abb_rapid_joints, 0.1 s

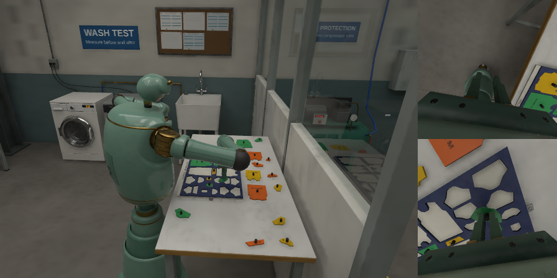R joints 82 40 -94 112 107 -100 -28, 414 -153 73, -1 0 -100, -74 -67 0, 11. L joints 83 100 -90 128 112 -94 -67, 291 447 125, 0 1 -100, 82 -57 -1, 26. Torso joints 365. Base. Camera -300 -1187 827, 47 79 -39, 86 -50 1
T_ROB_R: MoveAbsJ [82.2,39.7,-93.6,112.0,106.6,-99.5,-27.9], vmax, fine, tool0;
T_ROB_R: g_MoveTo 10.8;
T_ROB_L: MoveAbsJ [82.5,100.3,-89.7,128.3,111.8,-94.4,-67.5], vmax, fine, tool0;
T_ROB_L: g_MoveTo 26.2;
Set_torso [365.0];
Set_base [0.0,0.0,0.0];

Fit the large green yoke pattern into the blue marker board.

T_ROB_R: MoveAbsJ [81.4,32.1,-94.2,115.0,106.1,-102.2,-38.2], vmax, fine, tool0;
T_ROB_R: g_MoveTo 0.2;
T_ROB_L: MoveAbsJ [82.5,100.3,-89.8,128.2,111.8,-94.4,-67.6], vmax, fine, tool0;
Set_base [0.0,-0.3,0.0];
